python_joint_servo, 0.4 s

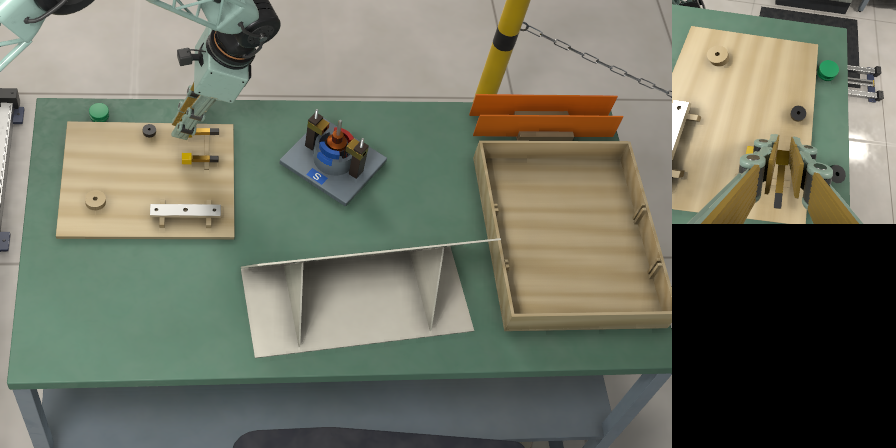R joints -7 57 80 15 61 27, 838 181 68, -32 18 -93, 48 88 0, 17. Torso joints 155. Base. Camera 249 -1007 1740, 37 42 -83, 84 -53 10
arm.servo_j([-0.130, 1.000, 1.395, 0.255, 1.066, 0.473])
arm.gripper.move(0.017)
torso.move(0.155)
base.move(0.000, 0.000, 0.000)

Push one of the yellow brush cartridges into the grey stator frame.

arm.servo_j([-0.130, 0.988, 1.388, 0.251, 1.092, 0.478])
arm.gripper.move(0.008)
